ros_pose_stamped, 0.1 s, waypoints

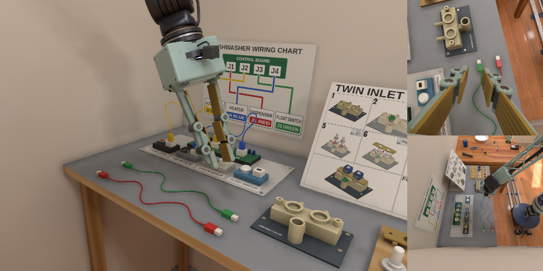R 860 21 136, 2 -39 -92, -94 31 -15, 31. Base. Camera 379 -294 379, 76 56 -33, 60 -80 3
pose: {position: {x: 0.8600, y: 0.0210, z: 0.1364}, orientation: {x: 0.560, y: -0.803, z: 0.171, w: 0.107}}
gripper: {position: 0.0308}
base: {forward: 0.0000, left: 0.0000, turn_left: 0.000}

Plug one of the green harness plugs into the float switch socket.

pose: {position: {x: 0.8508, y: 0.0036, z: 0.0928}, orientation: {x: 0.605, y: -0.722, z: 0.241, w: 0.232}}
base: {forward: -0.0001, left: -0.0006, turn_left: 0.000}
